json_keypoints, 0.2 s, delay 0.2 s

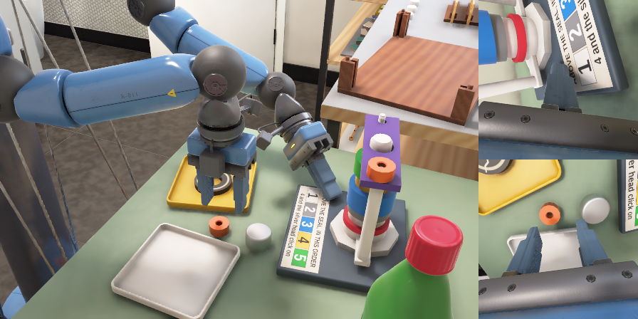R 453 -141 923, 0 0 -100, 100 -10 0, 48. L 617 -17 876, 61 -58 -55, -40 38 -84, 0. Base. Camera 644 -693 1418, -23 78 -58, 96 28 -1
{"right": {"points": [452.6, -141.1, 1043.2, 418.9, -137.9, 923.1, 486.8, -144.6, 923.3]}, "left": {"points": [544.5, 52.2, 941.4, 613.5, -13.2, 867.5, 621.4, -20.7, 884.2]}, "base": [0.0, 0.0, 0.000]}

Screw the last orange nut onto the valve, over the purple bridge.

{"right": {"points": [442.4, -135.3, 1024.7, 413.2, -153.8, 904.8, 469.9, -115.9, 904.5]}, "left": {"points": [545.2, 52.0, 934.2, 613.1, -12.4, 858.5, 621.3, -20.1, 875.0]}, "base": [-0.2, 0.0, 0.000]}
